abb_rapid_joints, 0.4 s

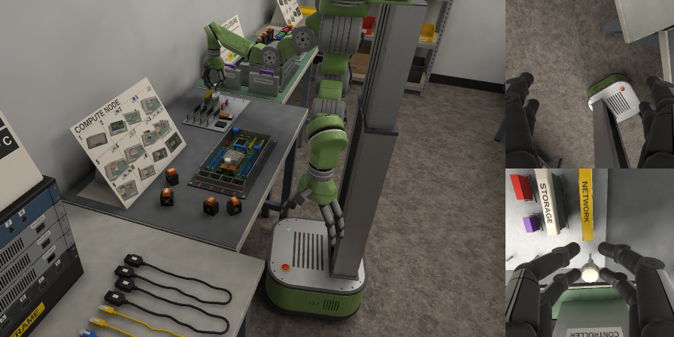R joints 22 30 11 62 133 130 124, 572 -394 74, 0 0 -100, 97 -23 0, 20, tips 19 -18 147, 18 18 146, -18 19 147, -18 -19 147. L joints 86 -16 80 52 67 -156 126, 115 607 179, 0 0 -100, 81 -58 0, 126, tips 18 74 147, 18 -74 147, -18 -74 147, -18 74 147. Torso joints 750. Base. Camera 197 1362 863, 8 -81 -58, -99 -13 4
T_ROB_R: MoveAbsJ [22.0,30.4,11.2,62.0,132.9,130.5,124.2], vmax, fine, tool0;
T_ROB_R: g_MoveTo 19.9;
T_ROB_R: Set_thumb [18.8,-18.2,146.5];
T_ROB_R: Set_index [18.4,17.7,146.3];
T_ROB_R: Set_middle [-18.4,19.5,147.1];
T_ROB_R: Set_ring [-18.4,-19.3,147.4];
T_ROB_L: MoveAbsJ [85.5,-16.1,79.5,52.3,67.4,-156.2,126.1], vmax, fine, tool0;
T_ROB_L: g_MoveTo 126.1;
T_ROB_L: Set_thumb [18.4,74.0,146.6];
T_ROB_L: Set_index [18.4,-74.1,146.5];
T_ROB_L: Set_middle [-18.4,-74.1,146.5];
T_ROB_L: Set_ring [-18.4,74.1,146.5];
Set_torso [749.5];
Set_base [0.0,0.0,0.0];

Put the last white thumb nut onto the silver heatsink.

T_ROB_R: MoveAbsJ [22.0,30.4,11.8,62.1,132.1,131.7,123.4], vmax, fine, tool0;
T_ROB_R: g_MoveTo 20.3;
T_ROB_R: Set_thumb [18.8,-18.4,146.6];
T_ROB_R: Set_index [18.4,18.1,146.4];
T_ROB_R: Set_middle [-18.4,16.5,145.9];
T_ROB_R: Set_ring [-18.4,-16.4,146.3];
Set_base [-0.2,-0.1,0.0];
